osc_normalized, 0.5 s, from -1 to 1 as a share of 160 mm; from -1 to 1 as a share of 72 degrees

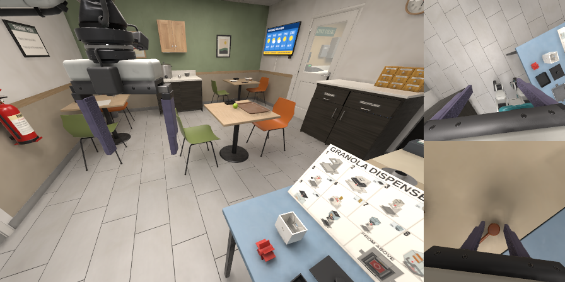R 75 -886 24, -11 -27 -96, -92 38 0, 54. L 415 150 434, 0 0 -100, 0 -100 0, 128. Base. Head 0 32. Camera 160 0 608, 85 0 -53, 0 -100 0

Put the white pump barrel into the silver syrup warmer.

[0.000, 0.006, 0.000, 0.000, 0.000, 0.000, 0.65, 0.000, 0.000, 0.000, 0.000, 0.000, 0.000, -1.00, 0.000, 0.000, 0.000, 0.000, 0.000]
